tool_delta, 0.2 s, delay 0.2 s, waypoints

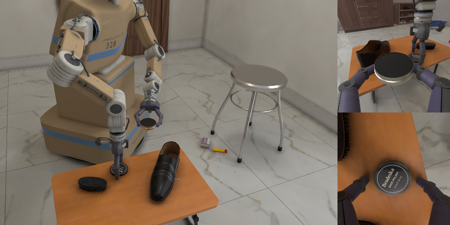R -170 826 933, -1 100 0, 0 0 100, 90, tips 0 -55 146, 0 52 147. L -62 730 1111, -1 26 -97, -100 0 1, 64, tips 0 42 146, 0 -39 146. Camera 1089, 2 51 86, 100 -4 0

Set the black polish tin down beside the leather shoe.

R500500500500500500499t500502500i500502500 L500499500500500500485t500468492i500546483
